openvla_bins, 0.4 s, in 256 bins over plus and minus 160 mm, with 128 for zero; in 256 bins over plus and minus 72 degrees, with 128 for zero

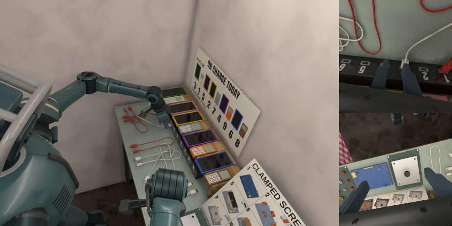R -19 294 567, -9 74 67, -33 -66 68, 110. L -17 57 1138, 25 67 70, -20 -67 71, 27. Base. Camera 866, 9 -74 -67

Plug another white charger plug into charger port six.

128 128 128 128 128 128 255 132 169 70 123 166 162 62 128 128 128
